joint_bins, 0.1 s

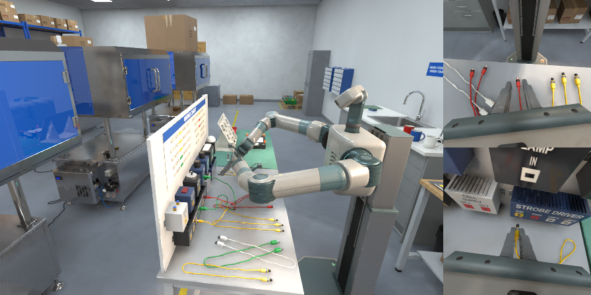R joints 95 47 -110 112 -132 62 79, 709 -258 898, 60 0 -80, 1 -100 1, 12. L joints 84 20 -97 97 -58 82 -94, 432 -5 890, -60 -14 -79, -24 97 0, 30. Torso joints 680. Base. Camera 544 1177 1623, 11 -93 -35, -99 -12 0

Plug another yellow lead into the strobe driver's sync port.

127 127 128 125 128 127 127 0 128 128 128 128 128 128 128 61 128 128 128 128
